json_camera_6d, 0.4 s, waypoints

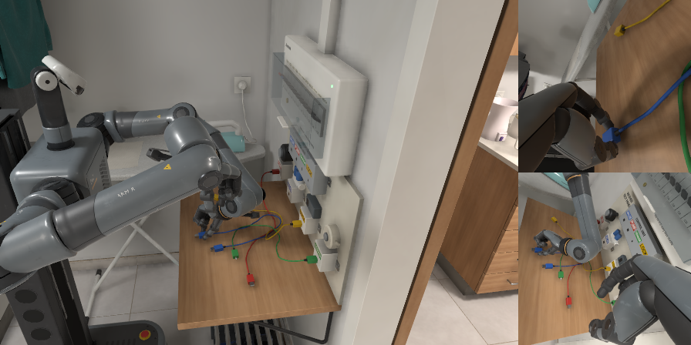R -87 75 826, 1 90 44, 45 -40 80, 18, tips 17 22 123, 26 70 125, 6 44 75, -13 40 67. L -182 196 1231, -44 83 33, 49 53 -69, 7, tips 17 -29 124, 25 -61 125, 6 -43 75, -13 -40 67. Base. Camera 815, 3 -87 -50
{"right": {"position": [-0.087, 0.075, 0.826], "rotation": [-0.893, -0.187, 0.409, 0.449, -0.401, 0.798], "gripper": 0.018, "thumb": [0.017, 0.022, 0.123], "index": [0.026, 0.070, 0.125], "middle": [0.006, 0.044, 0.075], "ring": [-0.013, 0.040, 0.067]}, "left": {"position": [-0.182, 0.196, 1.231], "rotation": [0.747, 0.141, 0.649, 0.494, 0.535, -0.685], "gripper": 0.007, "thumb": [0.017, -0.029, 0.124], "index": [0.025, -0.061, 0.125], "middle": [0.006, -0.043, 0.075], "ring": [-0.013, -0.040, 0.067]}, "base": [0.000, 0.000, 0.000]}

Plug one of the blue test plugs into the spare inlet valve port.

{"right": {"position": [-0.087, 0.075, 0.825], "rotation": [-0.893, -0.187, 0.409, 0.449, -0.401, 0.798], "gripper": 0.018, "thumb": [0.016, 0.023, 0.123], "index": [0.025, 0.070, 0.125], "middle": [0.006, 0.044, 0.074], "ring": [-0.013, 0.040, 0.067]}, "left": {"position": [-0.178, 0.184, 1.233], "rotation": [0.854, 0.262, 0.449, 0.233, 0.579, -0.781], "gripper": 0.000, "thumb": [0.017, -0.036, 0.122], "index": [0.025, -0.055, 0.123], "middle": [0.006, -0.044, 0.070], "ring": [-0.013, -0.040, 0.062]}, "base": [0.000, 0.000, 0.000]}
